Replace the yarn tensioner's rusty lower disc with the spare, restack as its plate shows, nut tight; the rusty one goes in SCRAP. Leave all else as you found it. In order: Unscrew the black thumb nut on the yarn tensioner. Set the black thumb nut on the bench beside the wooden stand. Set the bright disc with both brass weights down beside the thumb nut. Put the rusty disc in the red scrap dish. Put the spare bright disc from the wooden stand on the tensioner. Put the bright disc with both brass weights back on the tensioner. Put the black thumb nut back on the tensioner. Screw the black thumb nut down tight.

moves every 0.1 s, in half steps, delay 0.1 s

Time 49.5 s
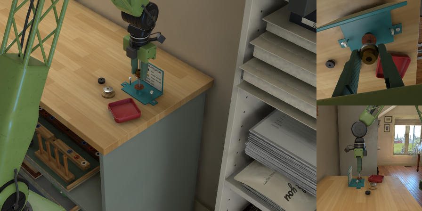C539 R491762611500600500570500429033e445612549

R482486518
R468486533
R456490547
R444496557
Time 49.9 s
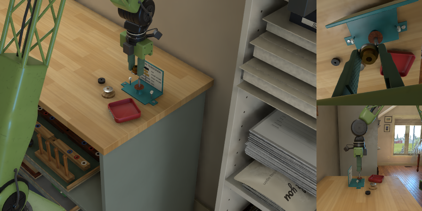C539 R487760615500600500570500429033e442612550

R437504561
R438522562
R445542555
R461562540
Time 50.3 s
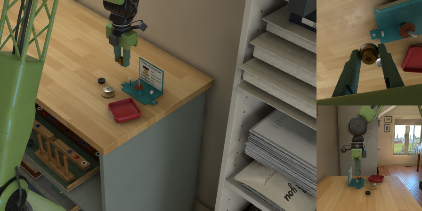C539 R474761628500600500570500429033e437614558

R475570523
R489566511
R497552503
R500534500
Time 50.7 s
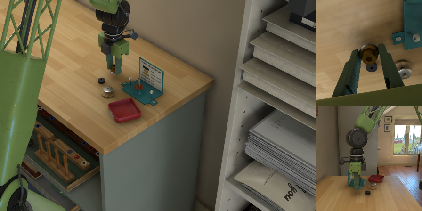C539 R468776635500600500570500429033e438621570

R500522500
R499510499
hold
hold
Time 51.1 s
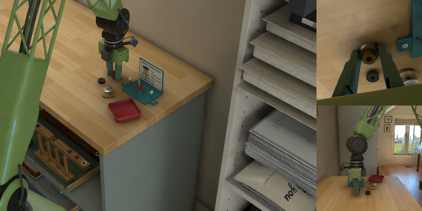C539 R468781635500600500570500429033e440624574

R501500501
hold
hold
hold
R500500500500498500510
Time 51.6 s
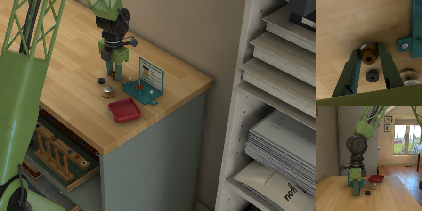C539 R468781635500600500570500429033e440624574

R500500500500498500508
hold
hold
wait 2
R500482500
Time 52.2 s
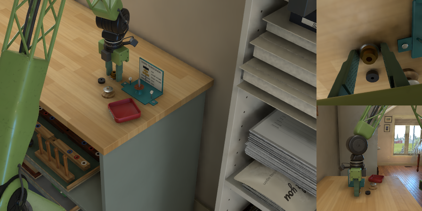C539 R468781635500600500571500429041e440624574

R501460499
R504436493
R513424487
R532426467
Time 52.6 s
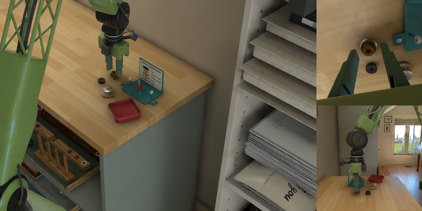C539 R468773634500600500571500429041e437620569

R554442449500500500503
R568468435
R573490429
R570514432
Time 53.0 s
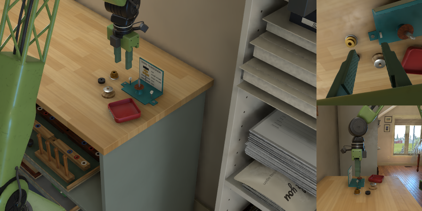C539 R478760624500600500571501429044e439613555

R559532440
R534548466
R511558489
R500548500
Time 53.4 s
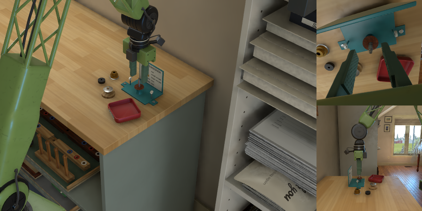C539 R491767612499600501571501429044e447614552

R500530500
R500514500
R500504500
hold
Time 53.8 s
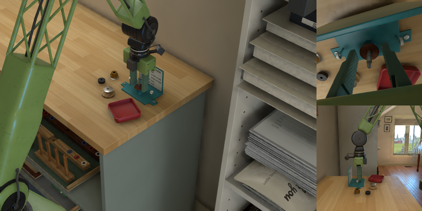C539 R491774612500600500571500429044e451618557

R500500500500502500481
R500500500
hold
hold
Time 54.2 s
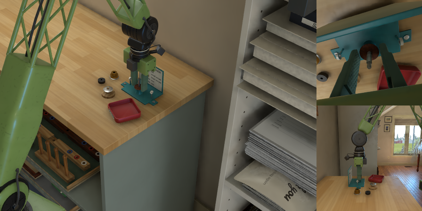C539 R491774612500600500570500429034e451617557

hold
hold
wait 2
R500486500
R500468500
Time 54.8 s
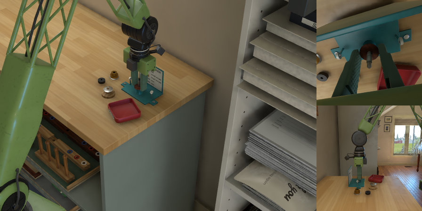C539 R491774611500600500570500429033e450617556

R500456500
R499454499
R496454490
R490458476
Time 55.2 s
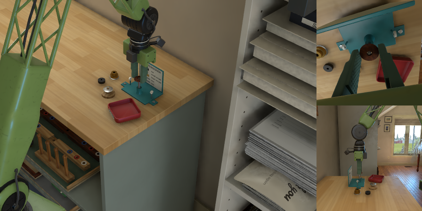C539 R490764611500600500570500429033e447614551

R481472451
R471486427
R466500412499500499490
R466514415
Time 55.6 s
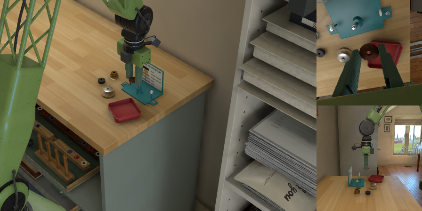C539 R486759599500600500570500429033e441608541

R473530431
R480544452
R489544475
R496534490
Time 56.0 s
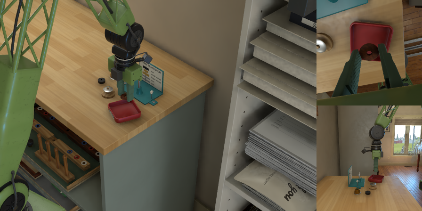C539 R480767585500600500570500429033e439606536

R500518497
R500506500
hold
hold
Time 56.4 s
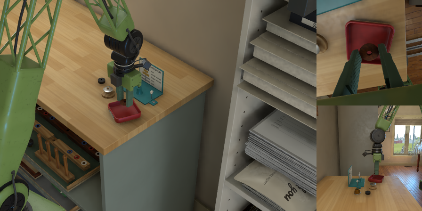C539 R480770585500600500570500429033e442608539

R497512500
R497526500
R499536501
R499536501
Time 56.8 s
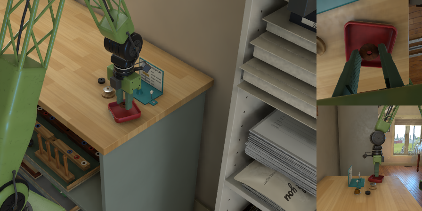C539 R479774585500600500570499429033e444609541

R499530501
R500520500
R500510500501498501500
hold
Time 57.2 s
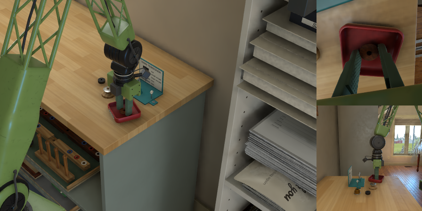C539 R479780585500600500570500429033e448612546

R499500499500500500500
hold
hold
R500498500500500500510
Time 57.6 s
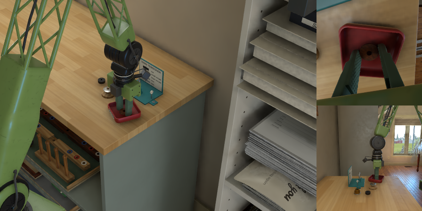C539 R479780585500600500571500429033e448612547

R500500500500500500507
R500500500
hold
hold
hold
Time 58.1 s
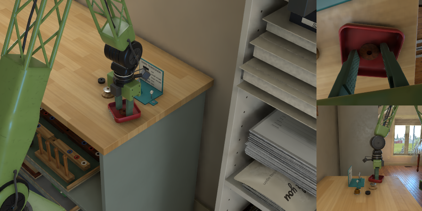C539 R479780585500600500571500429040e448612547

R500482500
R500462503500500500503
R489446517500500500503
R476444538500500500504
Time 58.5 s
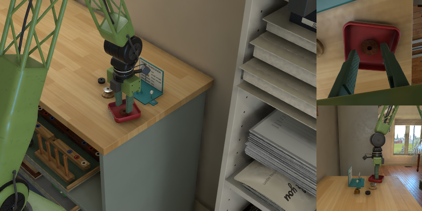C539 R479774585500600500571500429043e445610543

R461458562
R452482582
R449500585
R454504572500500500503
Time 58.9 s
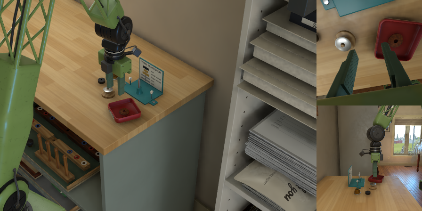C539 R470767600500600500571500429044e436608544

R468512552
R482518533
R492512514
hold
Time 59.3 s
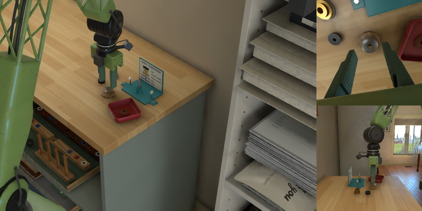C539 R464770610500600499571499429047e433611553

R500500500
hold
R500502500
R501514496
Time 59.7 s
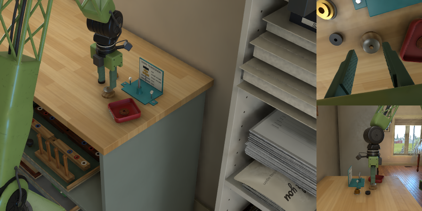C539 R464770611500600500571500429047e434611553

R504530493
R504534496
R500528497
hold
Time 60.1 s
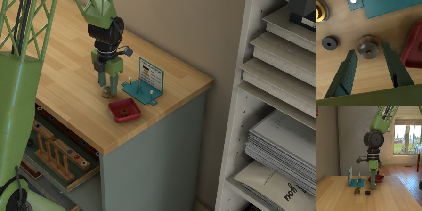C539 R464776610500600500571500429047e436613557

R500504500
R500500500
R500502500500500500477
R500500500
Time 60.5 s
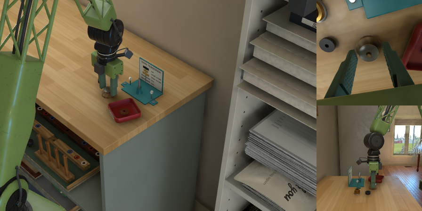C539 R464777609500600500571500429047e437614558

hold
hold
hold
hold
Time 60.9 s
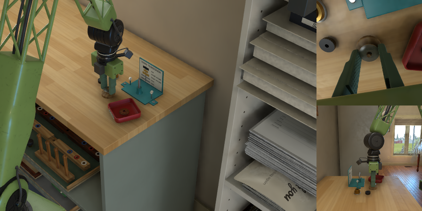C539 R464777609500600500571500429032e437614558

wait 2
R500488500
R500472500
R503458500
R510450501
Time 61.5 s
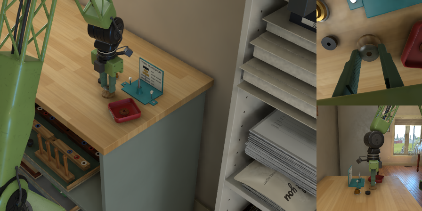C539 R464774609500600500571500429032e435613556

R528442503
R551444505
R574464505
R583486507
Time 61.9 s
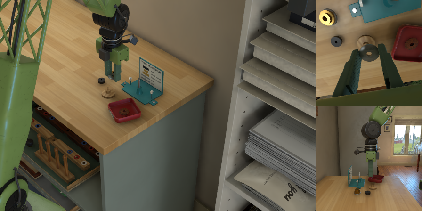C539 R471762610500600500571500429032e434609548

R581502507
R568506505
R545514503
R525518503
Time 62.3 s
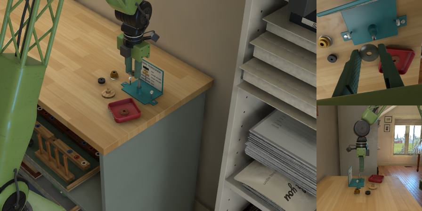C539 R487761611500600500571500429032e443612549

R510510501
hold
hold
R500502500
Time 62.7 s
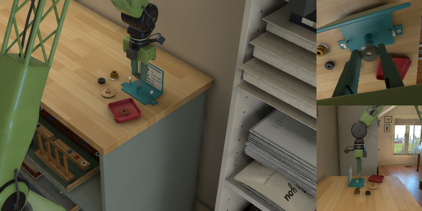C539 R491763612500600500571500429032e446613550

R500504500
R500506500
R499508499
R499510499
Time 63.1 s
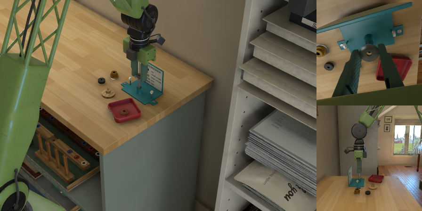C539 R491764612500600500571500429032e446613551

R500510500
R500512500
R500512500
R500510500
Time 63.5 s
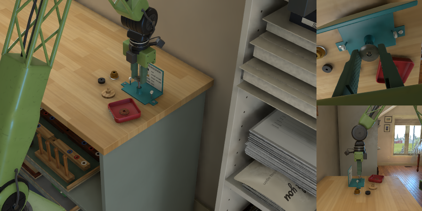C539 R491767611500600500571500429032e447614552

R500510500
R500510500
R501510501
R500510500
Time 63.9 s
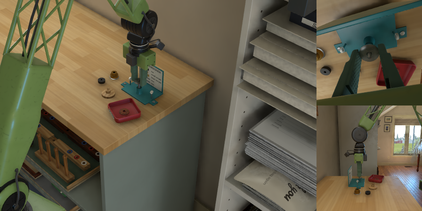C539 R491769611500600500571500429032e448615554

R500512500
R500512500
R500510500
R500510500
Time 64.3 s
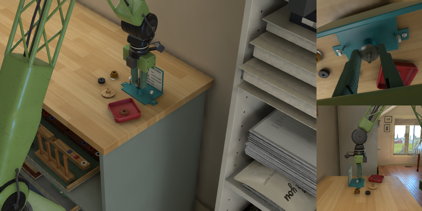C539 R491772611500600500571500429032e449616555

R500510500
R500512500
R500510500
R500510500
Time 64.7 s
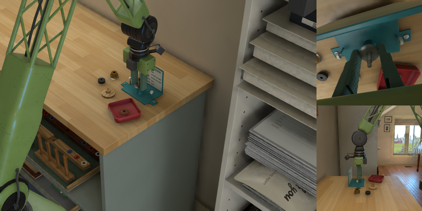C539 R491774612500600500571500429032e450617556

hold
R500502500
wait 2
R500500500501500501510
hold
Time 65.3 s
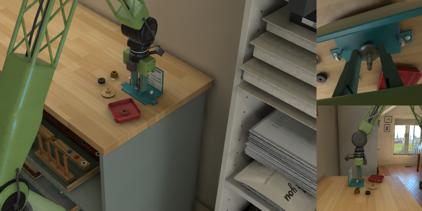C539 R491775612500600500571500429032e451618557

hold
hold
hold
hold
R500482500
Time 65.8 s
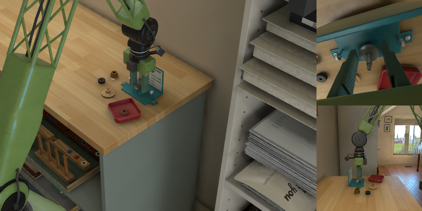C539 R491775612500600500571501429042e451618557

R499462501
R494440503
R486434514
R462450538
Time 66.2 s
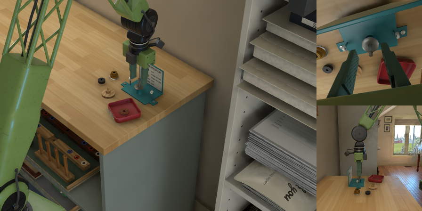C539 R490766612500600500571501429042e447615553

R437478564
R427498577
R425510572
R439532561
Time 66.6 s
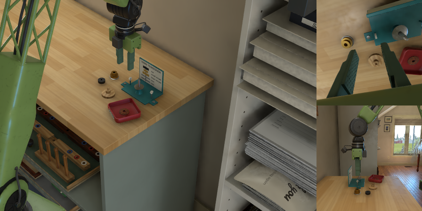C539 R476761626500600500571500429042e439613555

R453548547
R473548527
R487538510
R499520501
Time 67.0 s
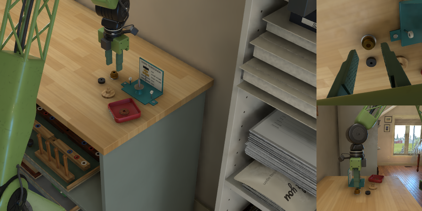C539 R468770635500600500571500429042e436618566

hold
hold
hold
R500512500
R500524500
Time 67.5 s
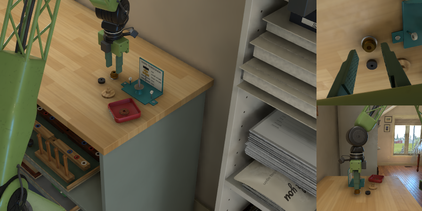C539 R468772635500600500571501429042e437619568

R501534501
R500532500
R500528500
R500520500
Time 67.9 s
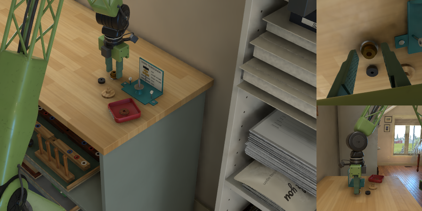C539 R468778635500600500571501429042e439622572

R501510499
hold
hold
R499500501499500499482
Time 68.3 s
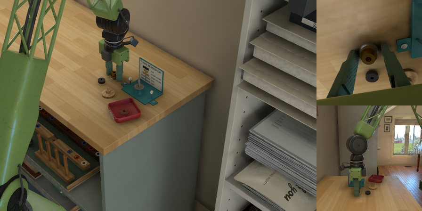C539 R468781635500600500571501429042e440623574

hold
hold
hold
hold
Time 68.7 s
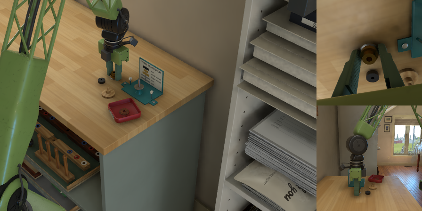C539 R468781635500600500571500429033e439624574

hold
R500484500
R501464499
R504442493
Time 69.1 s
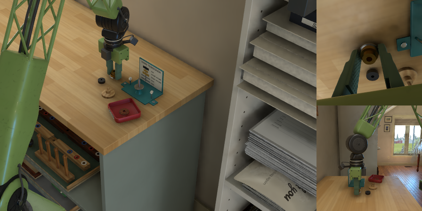C539 R468779635500600500571500429033e439623573

R511428489
R528424472
R547432456
R561456442
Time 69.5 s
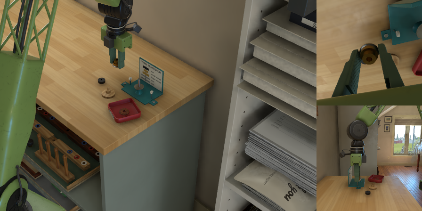C539 R472763630500600500571500429033e436616562

R566480433
R565498435500502500500
R558506442
R541514459
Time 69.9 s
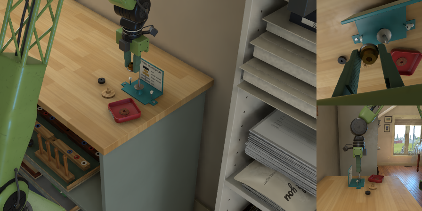C539 R486760616500600500570501429033e441612551

R524516476
R510510490
hold
R500500500
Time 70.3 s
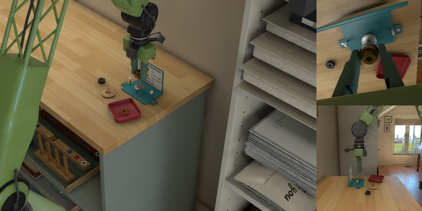C539 R491762611500600500570500429033e445613549

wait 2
R500502500
R500506500
R500508500
R500510500
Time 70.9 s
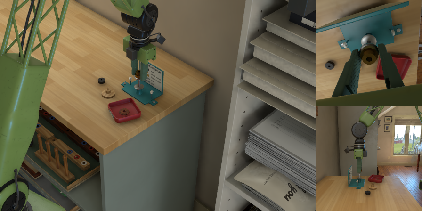C539 R491763611500600500570500429033e446613550

R500512500
R500512500
R500510500
R500510500
